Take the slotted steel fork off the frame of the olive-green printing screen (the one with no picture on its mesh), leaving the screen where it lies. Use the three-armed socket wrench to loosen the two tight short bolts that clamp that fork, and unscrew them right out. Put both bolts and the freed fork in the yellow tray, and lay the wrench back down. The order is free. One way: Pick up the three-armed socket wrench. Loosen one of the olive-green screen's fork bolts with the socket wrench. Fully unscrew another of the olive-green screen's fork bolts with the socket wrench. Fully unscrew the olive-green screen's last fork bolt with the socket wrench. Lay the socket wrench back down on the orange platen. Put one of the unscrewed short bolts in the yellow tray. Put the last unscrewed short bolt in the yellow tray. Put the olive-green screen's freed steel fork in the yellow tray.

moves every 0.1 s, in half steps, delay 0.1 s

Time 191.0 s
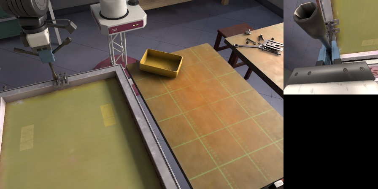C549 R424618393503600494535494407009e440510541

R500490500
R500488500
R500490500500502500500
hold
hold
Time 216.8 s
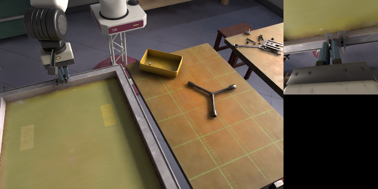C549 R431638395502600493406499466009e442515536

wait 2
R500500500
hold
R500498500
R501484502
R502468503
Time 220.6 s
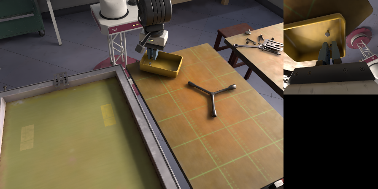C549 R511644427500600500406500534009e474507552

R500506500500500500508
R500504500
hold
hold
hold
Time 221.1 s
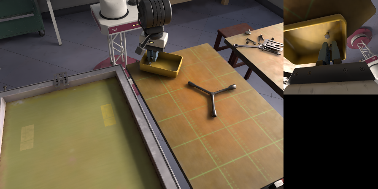C549 R511646427500600500406500534009e475508552

hold
hold
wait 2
R497472499500494500500
R491446496500488500540
R467436485497484499540
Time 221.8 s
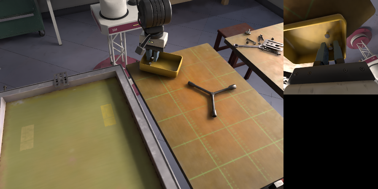C549 R511644427500600500405500533017e474507552

R440444476497482499540
R415458465499480498540
R399478459500476500534
R393492456498476501500
R393494456497476499500
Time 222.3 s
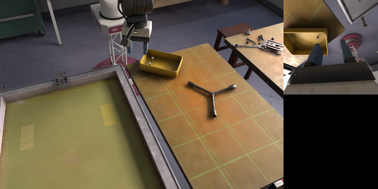C549 R493631420501600499401501515055e466504554

R393496456497478499500
R393496456497478502500
R393496456497476502500
R394496457498476501500
R394494457497478502500
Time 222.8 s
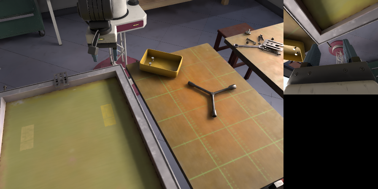C549 R464630408502600496400501493060e456507548

R396496456496478500500
R405496460496478500500
R418496466498482501500
R434496473498486501500
R447498479498488501500
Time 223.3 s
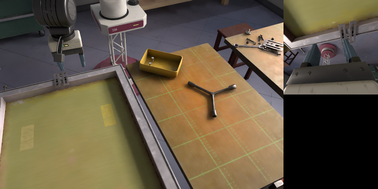C549 R438628397502600494404501473060e445511541

R459496483498492501500
R468500487498494501500
R484500493
hold
R500500500
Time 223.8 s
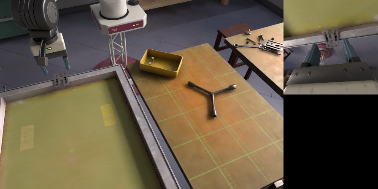C549 R428628393502600493406500466060e441514538

hold
R500502500
R498514501500502500500
R498530504500504500500
R499540506
R499542506500502500500
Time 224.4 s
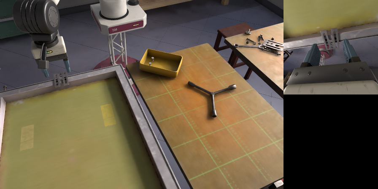C549 R428632393502600493405500468060e441514537

R499538506
R499530503
R500522500
R500518500
R500510500
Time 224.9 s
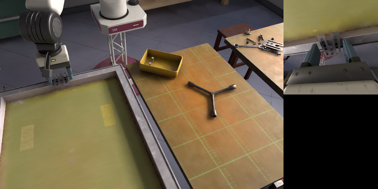C549 R428641394502600493405500468060e441516535

R501506497
R501502497500500500460
R500502500500500500460
R500502500500500500460
hold
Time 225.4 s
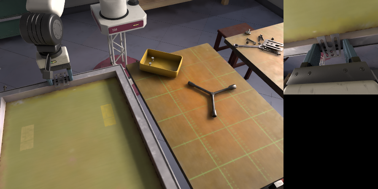C549 R428642394502600493405500468057e441517534

R500502500500500500460
R500502500500500500490
R500502500500500500490
R500500500500500500490
R500496500
R500490500
R498486501
hold
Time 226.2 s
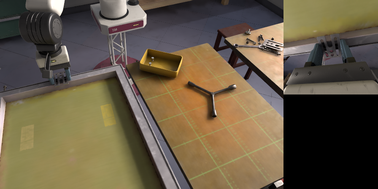C549 R428640394502600493405500468047e441517534

R500496500
hold
hold
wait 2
R501484502
R503468505500502500500
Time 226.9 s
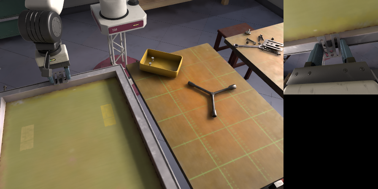C549 R428639394502600494405500468047e441516535

R516456507500506500500
R532458511503510501500
R559466515503514501500
R584476521502516499500
R602486524502518499500
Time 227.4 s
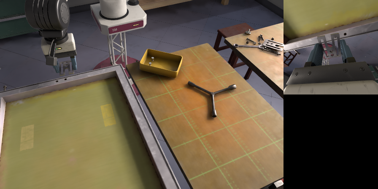C549 R437629397501600494403500476047e444512540

R613494527503522498500
R617502529503524498500e544482515
R617498529503522498500
R616500527504522500500
R617500526503522501500
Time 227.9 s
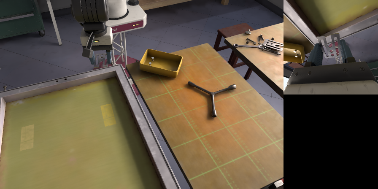C549 R467628405502600497400501497047e456508545

R616500527502522499500
R616498527502522499500
R616498527503522501500
R616498527503522501500
R606498527502520499500
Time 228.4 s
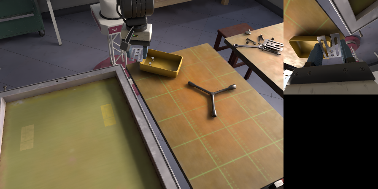C549 R499628412500600498402500518047e468507549

R594498522502518499500
R576498517502516499500
R561500514502512499500
R547500511500508500500
R533500508500506500500
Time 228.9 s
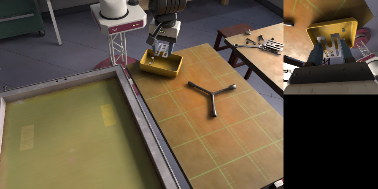C549 R520628417500600500405500532047e477507550

R519498505500504500500
hold
R500500500
hold
R500502500
R500514500
R500528500
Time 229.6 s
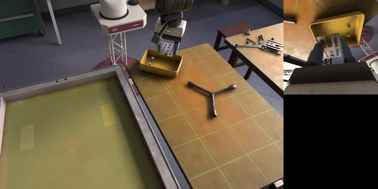C549 R524628418500600500406500534047e479508551

R500546500
R499556498
R500558500
R500548500
R500536500
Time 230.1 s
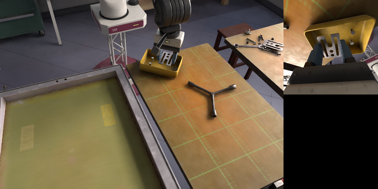C549 R524640418500600500406500534047e480511546

R500528500
R500522500
R498516501
R498512501
R500508500500500500510
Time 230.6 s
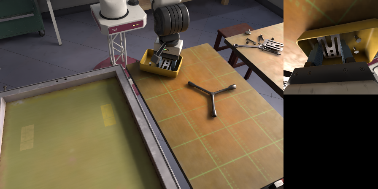C549 R524647418500600500406500534047e481513543

R500504500500500500508
hold
hold
hold
hold
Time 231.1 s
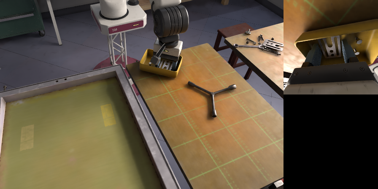C549 R524648418500600500406500534055e481514543

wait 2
R500488500
R500474500
R500460500
R500452504500500500539
R497438511
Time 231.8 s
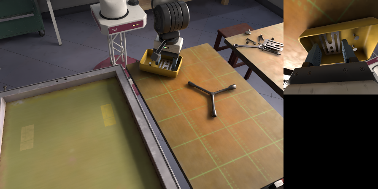C549 R524644418500600500406500534055e481512545

R493428519
R491424527
R489428532
R489440535
R488452531
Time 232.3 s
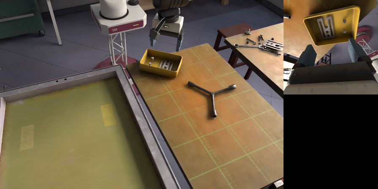C549 R522625424500600499406500534093e477504556

R491464524
R494472518
R497486511
hold
R500500500
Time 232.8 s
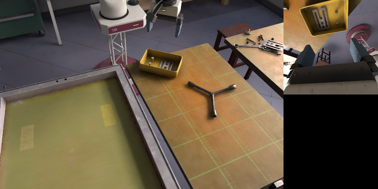C549 R520616430500600499406500534094e474500564

hold
hold
hold
hold
hold
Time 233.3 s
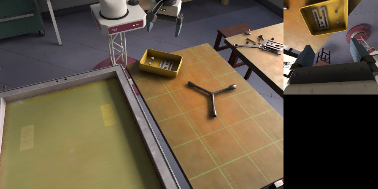C549 R520616430500600500406500534094e474500564

hold
hold
hold
hold
hold
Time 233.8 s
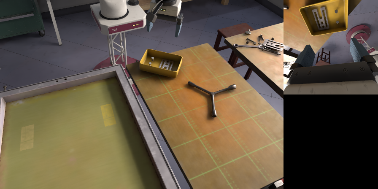C549 R520616430500600500406500534094e474500564

done
